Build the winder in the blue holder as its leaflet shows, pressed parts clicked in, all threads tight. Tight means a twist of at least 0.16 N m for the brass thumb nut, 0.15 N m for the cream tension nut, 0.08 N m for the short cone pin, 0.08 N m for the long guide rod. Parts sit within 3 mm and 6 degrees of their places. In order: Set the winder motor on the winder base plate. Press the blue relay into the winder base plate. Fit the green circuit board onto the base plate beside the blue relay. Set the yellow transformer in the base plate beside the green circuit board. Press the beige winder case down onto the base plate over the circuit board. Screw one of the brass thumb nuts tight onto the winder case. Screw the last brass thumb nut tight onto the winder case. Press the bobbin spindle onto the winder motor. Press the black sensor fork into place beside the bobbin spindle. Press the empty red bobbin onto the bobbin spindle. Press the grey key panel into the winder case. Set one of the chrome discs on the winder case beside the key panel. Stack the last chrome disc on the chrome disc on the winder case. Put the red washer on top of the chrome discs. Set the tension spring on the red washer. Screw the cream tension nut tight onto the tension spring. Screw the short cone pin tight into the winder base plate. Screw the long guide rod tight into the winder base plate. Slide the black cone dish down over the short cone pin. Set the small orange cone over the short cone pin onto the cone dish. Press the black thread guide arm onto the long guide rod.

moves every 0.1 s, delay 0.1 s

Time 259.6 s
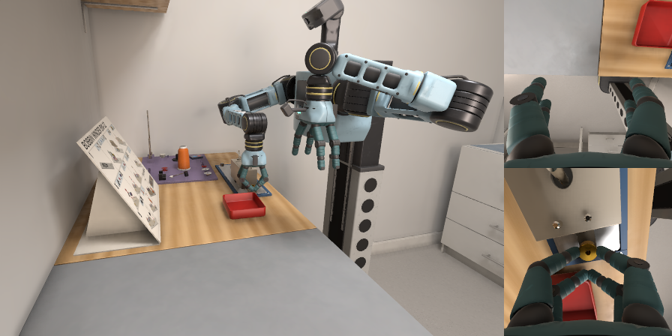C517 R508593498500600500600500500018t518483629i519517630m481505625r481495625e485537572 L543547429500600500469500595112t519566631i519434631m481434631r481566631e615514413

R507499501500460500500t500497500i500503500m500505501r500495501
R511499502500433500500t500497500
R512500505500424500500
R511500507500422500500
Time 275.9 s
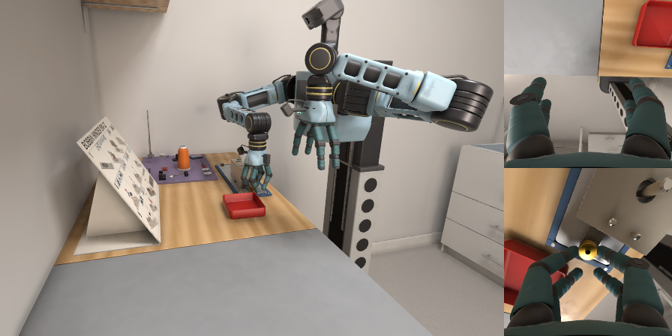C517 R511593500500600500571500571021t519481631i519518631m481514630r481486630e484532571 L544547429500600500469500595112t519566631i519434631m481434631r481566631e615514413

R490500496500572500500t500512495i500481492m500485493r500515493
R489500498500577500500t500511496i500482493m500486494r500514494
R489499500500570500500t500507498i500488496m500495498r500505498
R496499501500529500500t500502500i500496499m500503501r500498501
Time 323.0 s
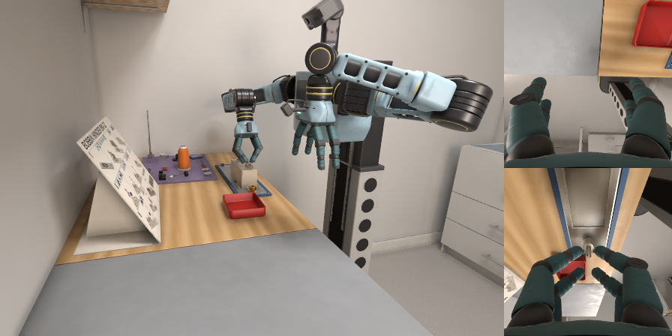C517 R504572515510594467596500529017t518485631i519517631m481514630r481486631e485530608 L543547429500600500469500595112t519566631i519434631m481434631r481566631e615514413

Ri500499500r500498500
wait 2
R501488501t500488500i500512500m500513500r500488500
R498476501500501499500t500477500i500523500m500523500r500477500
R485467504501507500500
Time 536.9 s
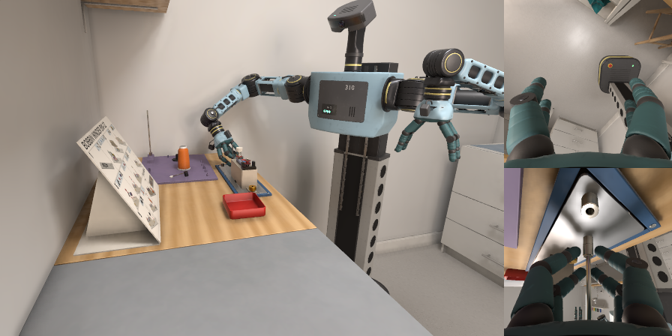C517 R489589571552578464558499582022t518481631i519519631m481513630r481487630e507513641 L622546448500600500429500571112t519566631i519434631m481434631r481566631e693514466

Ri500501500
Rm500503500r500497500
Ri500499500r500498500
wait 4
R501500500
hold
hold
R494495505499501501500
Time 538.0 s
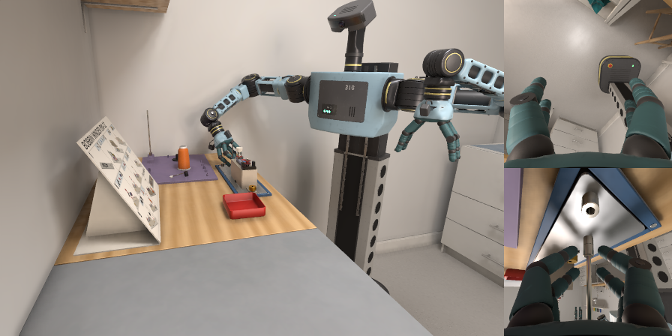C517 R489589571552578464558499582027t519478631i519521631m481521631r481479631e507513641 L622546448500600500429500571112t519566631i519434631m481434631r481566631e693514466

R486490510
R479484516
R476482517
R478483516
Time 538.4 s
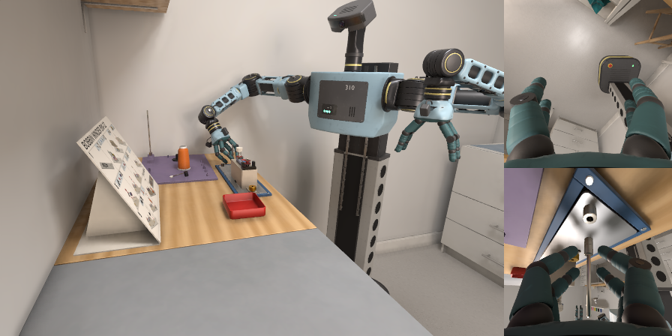C517 R484586574551578463558500581027t519478631i519521631m481521631r481479631e508513642 L622546448500600500429500571112t519566631i519434631m481434631r481566631e693514466

R482486513
R489491509
hold
hold
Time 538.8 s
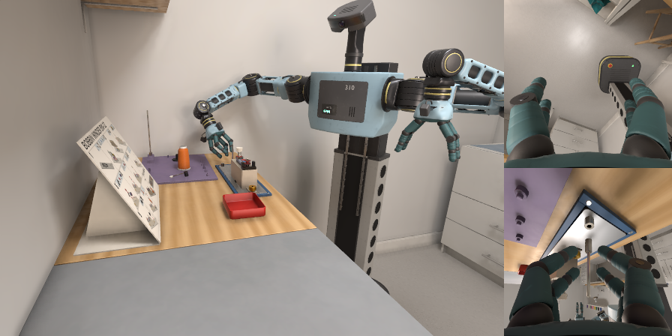C517 R478582578551578463559501581027t519478631i519521631m481521631r481479631e508512642 L622546449500600500429500571112t519566631i519434631m481434631r481566631e693514466

hold
hold
B503501495
B511504482
R500500500 B522509463
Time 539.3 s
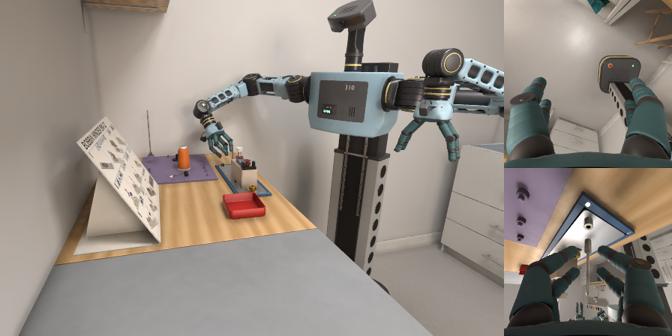C517 R478582579550578462559501581027t519478631i519521631m481521631r481479631e508512642 L621546448500600500430500571112t519566631i519434631m481434631r481566631e693514466

B532512447
B538513438
B539513438
B533512446
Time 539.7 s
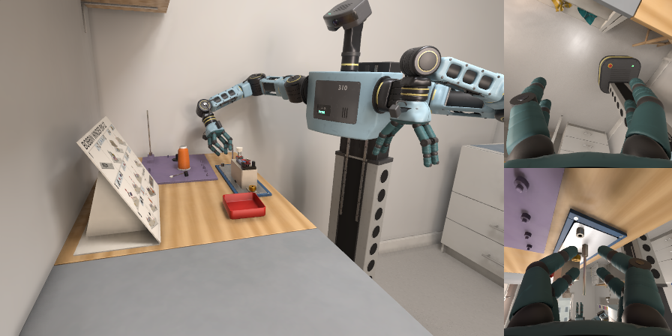C517 R476582586544578456571501571027t519478631i519521631m481521631r481479631e514512644 L598547435500600500441500581112t519566631i519434631m481434631r481566631e674514445

B523509461
B511504480
hold
hold
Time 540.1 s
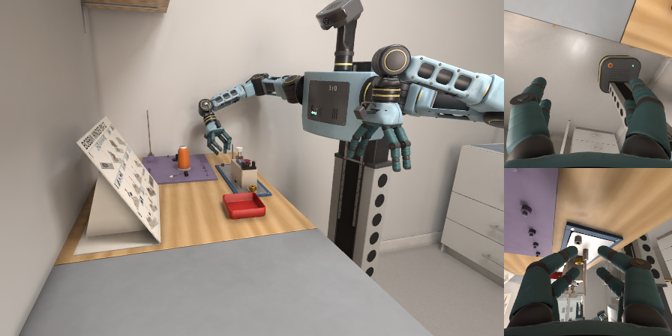C517 R474582590540578452577500564027t519478631i519521631m481521631r481479631e520512645 L581547428500600500449500586112t519566631i519434631m481434631r481566631e655515428

hold
hold
R499500498
hold
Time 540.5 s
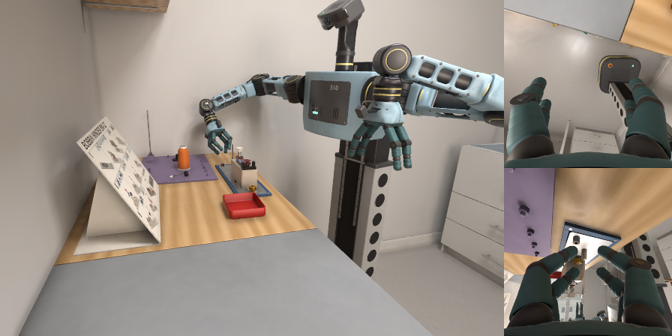C517 R475582591540578452577501564027t519478631i519521631m481521631r481479631e519512644 L582546429500600500449500586112t519566631i519434631m481434631r481566631e655514428

hold
hold
hold
hold
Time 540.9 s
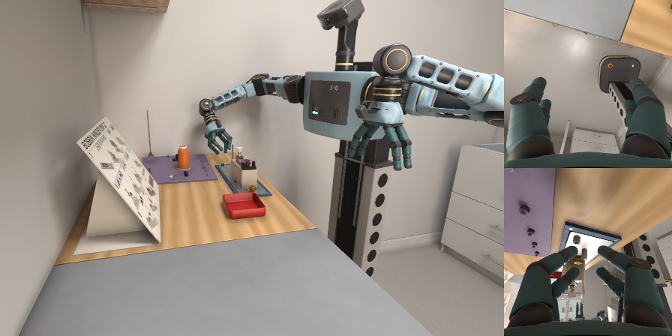C517 R475582591540578452577501564027t519478631i519521631m481521631r481479631e519512644 L582546429500600500449500586112t519566631i519434631m481434631r481566631e655514428

R489498503504507503500t500499500i500501500m500501500r500499500
R476496506509514507500
R463493509516523510500
R456492509521530512500
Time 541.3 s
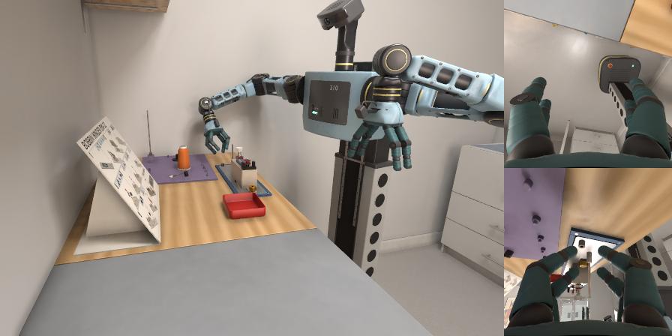C517 R470582592533582453582500557028t519478631i519522631m481521631r481478631e520512645 L582546429500600500449500586112t519566631i519434631m481434631r481566631e655514428

R452492509524536512500
R451492509525539510500
R450492509525542507500
R448492510523546504500
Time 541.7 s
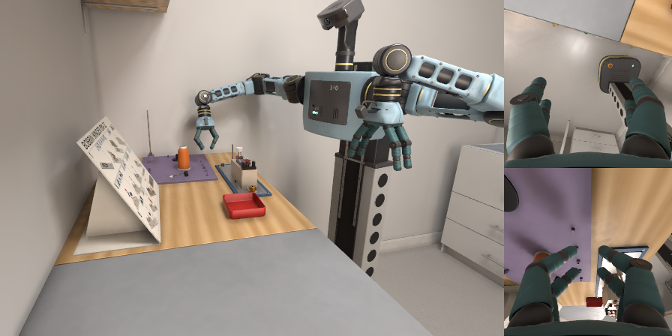C517 R454580596508595469598498521028t519478631i519522631m481522631r481478631e519512644 L582546429500600500449500586112t519566631i519434631m481434631r481566631e655514428

R444492511519550501500
R442492511512554500500
R441492512504556501500
R442492512496556505500
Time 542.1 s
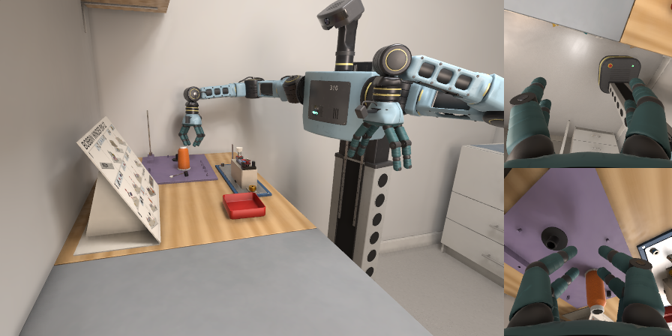C517 R436577600497599488594498466028t519478631i519522631m481522631r481478631e509517638 L582546429500600500449500586112t519566631i519434631m481434631r481566631e655514428

R445492513490552510500
R448493513486548515500
R450495513485544520500
R452498512486541523500
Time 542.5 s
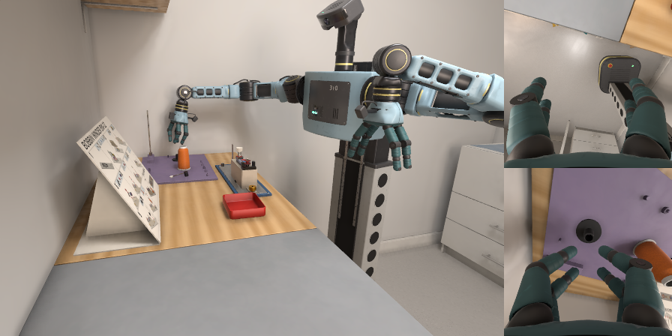C517 R417575605479596484560500420028t519478631i519522631m481522631r481478631e503520632 L582546429500600500449500586112t519566631i519434631m481434631r481566631e655515429

R454504511489538525500
R457509509491533525500
R468515507494526522500
R479518504496519517500
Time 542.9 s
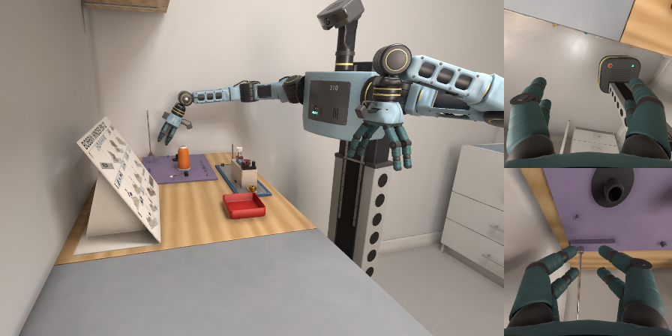C517 R401577609449585489522500402028t519478631i519522631m481522631r481478631e504521632 L582546429500600500449500586112t519566631i519434631m481434631r481566631e655514428

R490515501498512511500
hold
hold
R501501500
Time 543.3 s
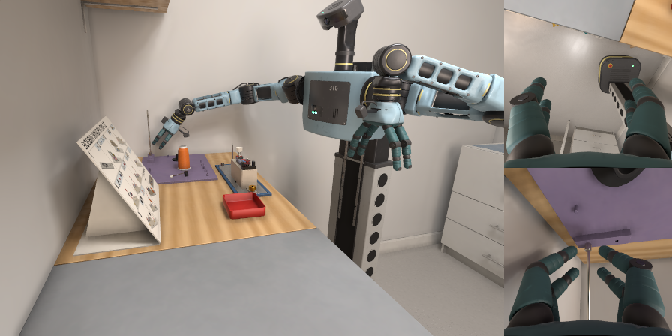C517 R397581610438578495508500400028t519478631i519522631m481522631r481478631e504523632 L582546429500600500449500586112t519566631i519434631m481434631r481566631e655514428

R501500501500500501500
hold
hold
R501499500
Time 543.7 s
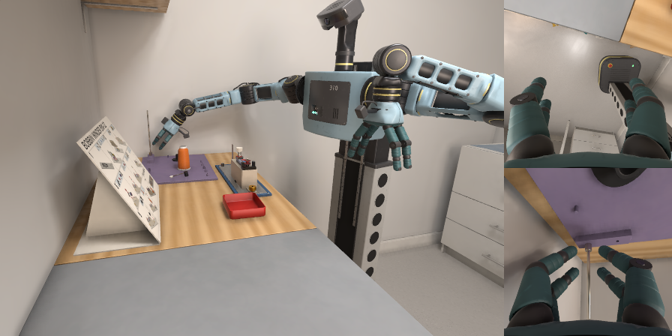C517 R397581610437578495508500400028t519478631i519522631m481522631r481478631e504523632 L582546429500600500449500586112t519566631i519434631m481434631r481566631e655514428

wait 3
R495503499
R489506498e489504487
R482510497
R479511497
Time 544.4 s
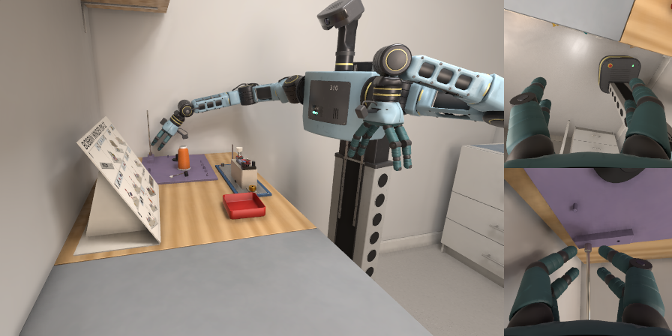C517 R395583610437578495508500400028t519478631i519522631m481522631r481478631e503524631 L582546429500600500449500586112t519566631i519434631m481434631r481566631e655515428

R479511497
R481510498
R484509498
R487507499
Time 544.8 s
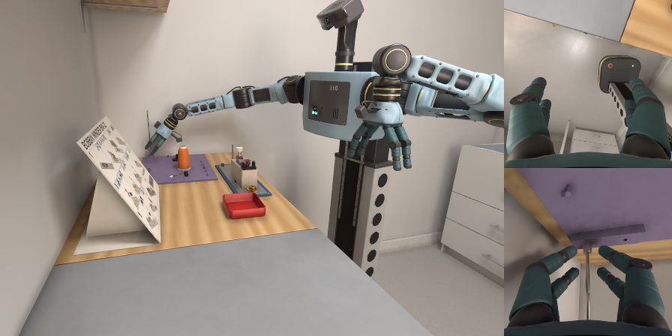C517 R388587609438578495508500400028t519478631i519522631m481522631r481478631e497527623 L582546429500600500449500586112t519566631i519434631m481434631r481566631e655515428

R491505499
R494503499
hold
hold
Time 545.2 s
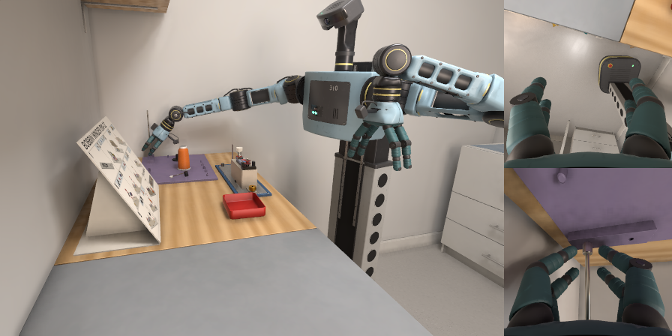C517 R384589609437578495508500400028t519478631i519522631m481522631r481478631e494529616 L582546429500600500449500586112t519566631i519434631m481434631r481566631e655515428

hold
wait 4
Rt500505500i500495500m500495500r500505500
hold
Rt500505500i500495500
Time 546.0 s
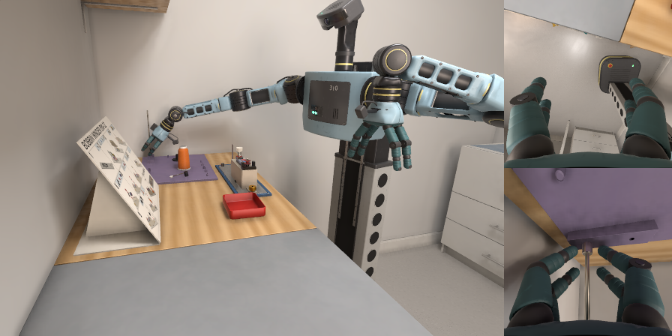C517 R384589609437578495508500400024t519480631i519520631m481520631r481480631e494530616 L582546429500600500449500586112t519566631i519434631m481434631r481566631e655515428

Rt500505500i500495500m500495500r500505500
Rt500505500i500495500m500495500r500505500
Rt500505500i500495500r500505500
Rt500501500i500495500m500495500r500505500
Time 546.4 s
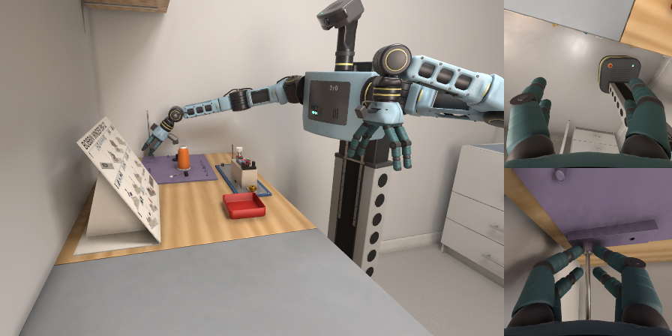C517 R384589609437578495508500400013t519486631i519515631m481514631r481486631e494530616 L582546429500600500449500586112t519566631i519434631m481434631r481566631e655515428

Rt500499500i500500499m500495500r500505500
Rr500505500
Ri500501500m500495500r500505500
Rm500495500r500505500
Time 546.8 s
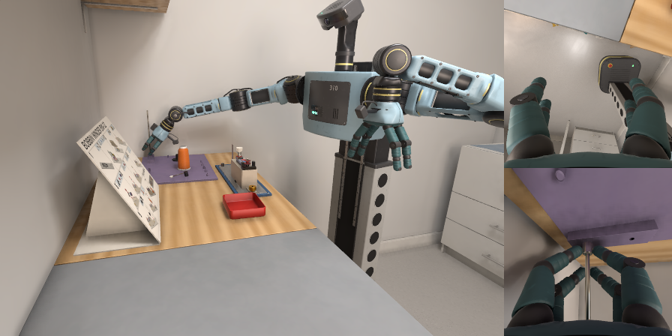C517 R384589609437578495508500400013t519485631i519515631m481509631r481491631e494530616 L582546429500600500449500586112t519566631i519434631m481434631r481566631e655515428

Rm500495500
Rt500509497i500488496m500490495r500511495
Rt500517493i500476489m500479487r500522487
Rt500522489i500469482m500471480r500530479
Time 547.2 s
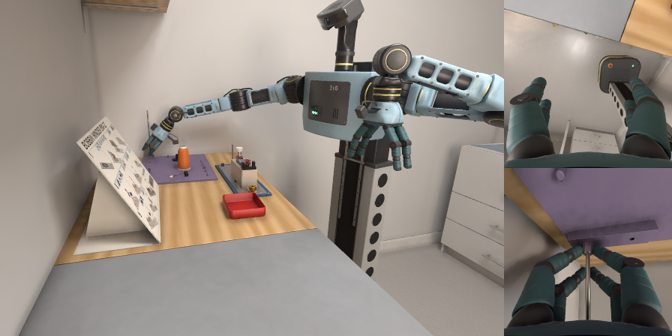C517 R384589609437578495508500400010t519487631i519513631m481506631r481494631e494530616 L582546429500600500449500586112t519566631i519434631m481434631r481566631e655515428

Rr500529480
hold
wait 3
R501498500
hold
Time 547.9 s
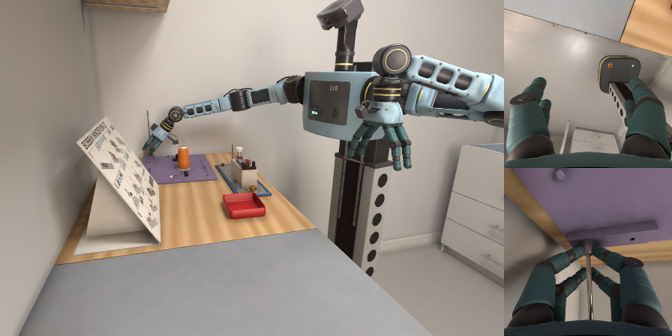C517 R384589609437578495508500400008t519488630i519512631m481505630r481495630e494530616 L582546429500600500449500586112t519566631i519434631m481434631r481566631e655515428

hold
hold
R502488500
R504476500499500500500
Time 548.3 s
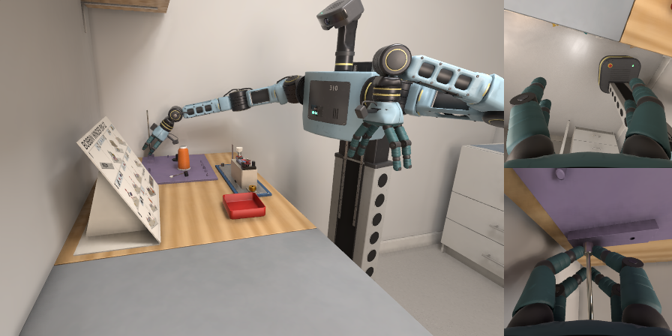C517 R384589609437578495508500400008t519488630i519512631m481505630r481495630e493530616 L582546429500600500449500586112t519566631i519434631m481434631r481566631e655515428

R512463497499495500500
R525457494499489500500
R545462489500480500500
R565473485500472500500
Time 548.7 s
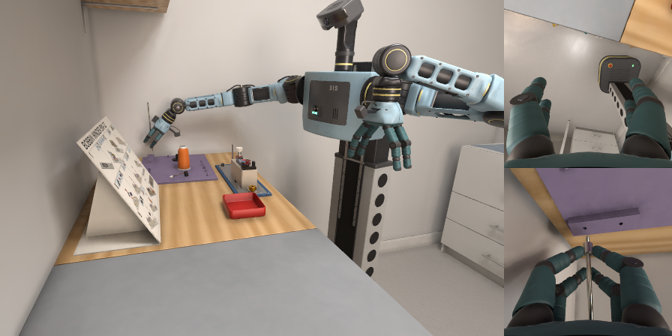C517 R388578608438578491514500401008t519488630i519512631m481505630r481495630e497525622 L582546429500600500449500586112t519566631i519434631m481434631r481566631e655515429

R578485482500465500500
R584493480499461499500
R584498478499458499500
R584499478499456499500
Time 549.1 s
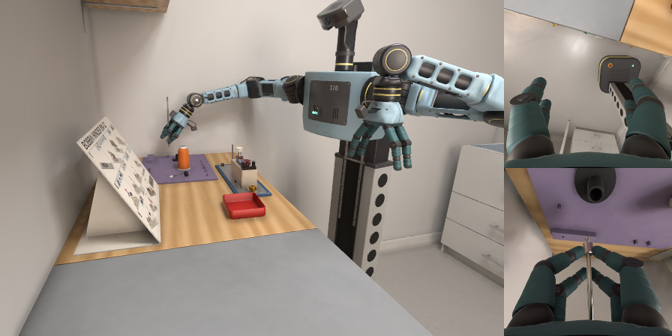C517 R412572601444577469549501413008t519488630i519512631m481505630r481495630e512516640 L582546429500600500449500586112t519566631i519434631m481434631r481566631e655515428

R583500478499455499500
R584500478500455499500
R583500478499456499500e529491513
R583500478499458499500
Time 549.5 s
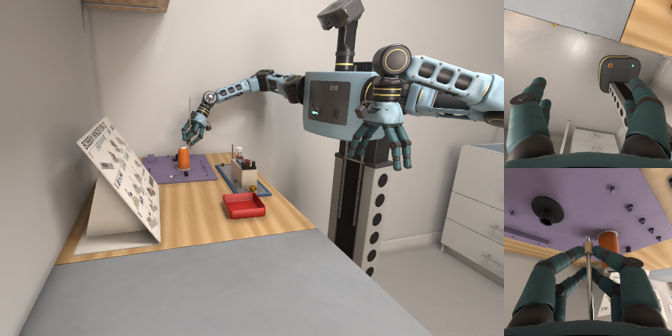C517 R439573592465578448584501446008t519489630i519512631m481505630r481495630e525507647 L582546429500600500449500586112t519566631i519434631m481434631r481566631e655515428

R579503477499461499500
R574508477499465499500
R562515478499471499500t500519491i500470481
R549521480499477499500
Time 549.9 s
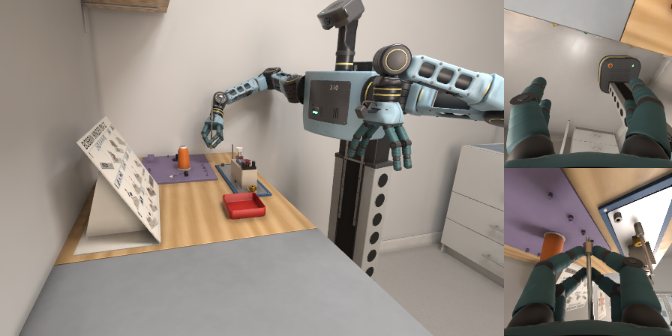C517 R464574583490578438599501485008t519489630i519513631m481505630r481495630e533505650 L582546429500600500449500586112t519566631i519434631m481434631r481566631e655514428

R532525485500484499500
R519524490
R509517495500495499500
R504510498
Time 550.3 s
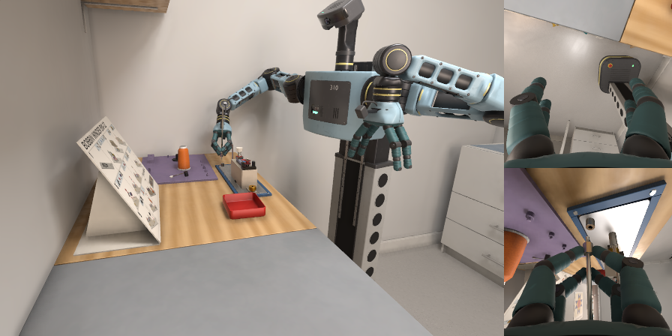C517 R474581578501577437600501502008t519488630i519512631m481505630r481495630e533505650 L582546429500600500449500586112t519566631i519434631m481434631r481566631e655514428

R502504500
hold
hold
hold
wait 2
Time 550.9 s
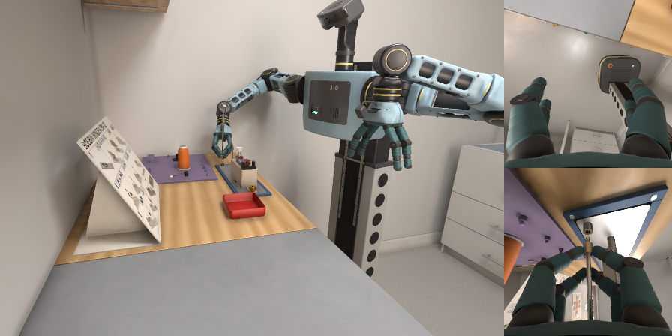C517 R475584578502577437600500504008t519488630i519512631m481505630r481495630e531506649 L582546429500600500449500586112t519566631i519434631m481434631r481566631e655514428

hold
hold
hold
R500500501
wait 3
R501501502
R501502503501500501500
R501503504
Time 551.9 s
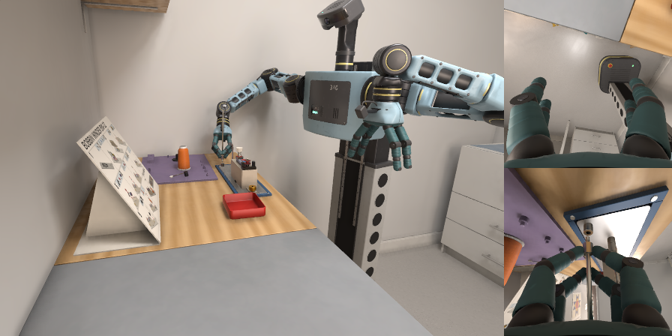C517 R475584578502577437600500504008t519488630i519512631m481505630r481495630e531506649 L582546429500600500449500586112t519566631i519434631m481434631r481566631e655514428

R500503503
R500502501
R500502500
hold
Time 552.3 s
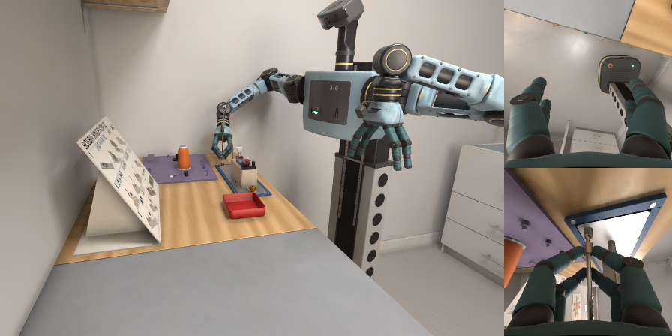C517 R475585579502578437600500504008t519488630i519512631m481505630r481495630e531506649 L582546429500600500449500586112t519566631i519434631m481434631r481566631e655514428

R501500499
R501500499
R501501498
R501501499
